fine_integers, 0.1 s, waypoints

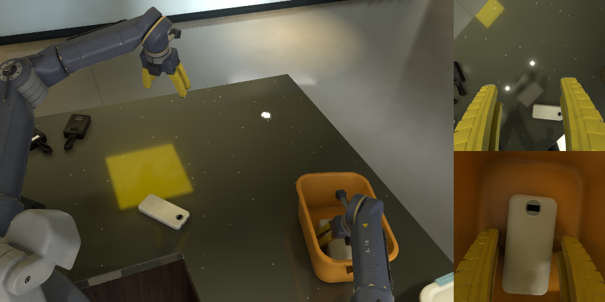R 813 -162 19, 23 26 -94, 73 -68 0, 89. L 693 422 331, 30 12 -95, 38 -92 0, 89. Camera -63 -416 1121, 58 46 -68, 66 -75 6
81254,-16198,1909,-27107,-11837,-4852,8873,69334,42235,33103,-29819,-5973,-4903,8851

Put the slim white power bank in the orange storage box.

81255,-16197,2913,-27176,-11821,-4925,8842,69290,42181,33120,-29832,-5981,-4890,8820
